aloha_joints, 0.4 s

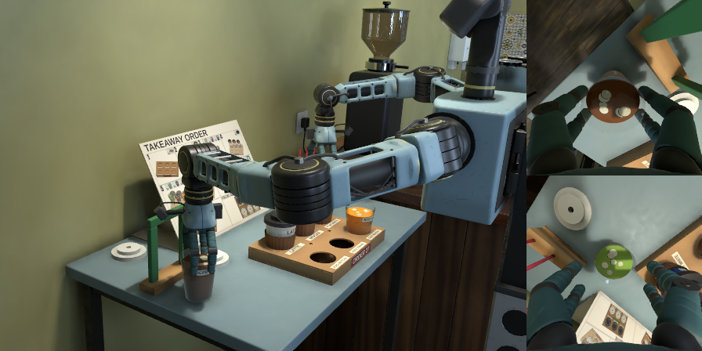R joints 103 47 -108 90 -82 81 83, 523 -239 146, 0 0 -100, -74 67 0, 87, tips 19 -52 131, 19 51 131, -19 51 131, -19 -52 131. L joints 71 66 -76 90 -98 86 -17, 492 383 89, 0 0 -100, 77 -64 0, 66, tips 19 39 131, 19 -43 132, -19 -41 132, -19 39 132. Torso joints 703. Base. Camera -187 1204 612, 51 -80 -30, -84 -55 4
[1.235, 1.157, -1.325, 1.575, -1.705, 1.508, -0.294, 0.59, 0.019, 0.039, 0.131, 0.019, -0.043, 0.132, -0.019, -0.041, 0.132, -0.019, 0.039, 0.132, 1.790, 0.812, -1.881, 1.568, -1.424, 1.422, 1.457, 0.78, 0.019, -0.052, 0.131, 0.019, 0.051, 0.131, -0.019, 0.051, 0.131, -0.019, -0.052, 0.131, 0.703, 0.000, 0.000, 0.000]

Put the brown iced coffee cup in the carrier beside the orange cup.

[1.257, 1.167, -1.311, 1.592, -1.694, 1.543, -0.289, 0.42, 0.019, 0.029, 0.130, 0.019, -0.027, 0.130, -0.019, -0.026, 0.130, -0.019, 0.025, 0.129, 1.791, 0.814, -1.881, 1.571, -1.424, 1.422, 1.457, 0.78, 0.019, -0.052, 0.131, 0.019, 0.052, 0.131, -0.019, 0.052, 0.131, -0.019, -0.052, 0.131, 0.704, 0.000, 0.000, 0.000]
